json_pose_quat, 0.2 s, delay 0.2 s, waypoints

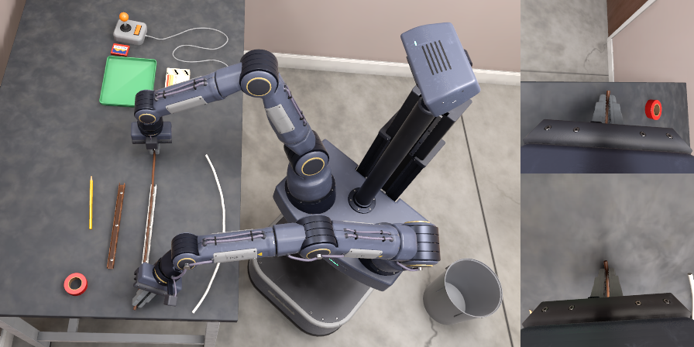R 339 -554 815, 0 1 -100, -73 68 0, 6. L 673 -246 822, 62 -15 -77, 47 -72 52, 5. Camera 793 77 2144, -41 -23 -88, -66 74 12
{"right": {"position": [0.339, -0.554, 0.815], "rotation": [0.001, -0.399, 0.917, 0.002], "gripper": 0.006}, "left": {"position": [0.673, -0.246, 0.822], "rotation": [0.189, 0.883, 0.327, 0.279], "gripper": 0.005}}

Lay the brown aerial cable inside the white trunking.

{"right": {"position": [0.356, -0.567, 0.815], "rotation": [0.000, -0.498, 0.867, 0.000], "gripper": 0.000}, "left": {"position": [0.684, -0.260, 0.822], "rotation": [0.204, 0.911, 0.215, 0.286], "gripper": 0.000}}
